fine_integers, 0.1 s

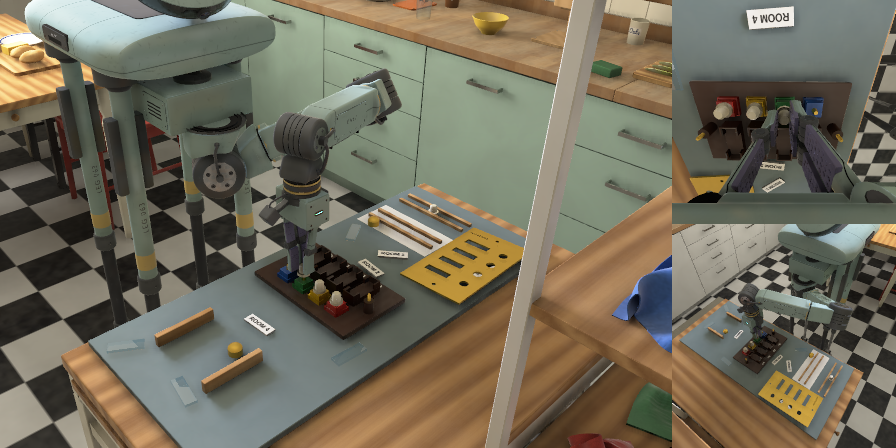R 574 -55 84, 1 0 -100, -100 -1 -1, 14. Base. Camera 1330 -679 770, -62 58 -53, 67 74 1
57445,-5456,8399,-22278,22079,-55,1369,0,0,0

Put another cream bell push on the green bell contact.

57442,-5455,7724,-22282,22080,-58,785,-12,19,0
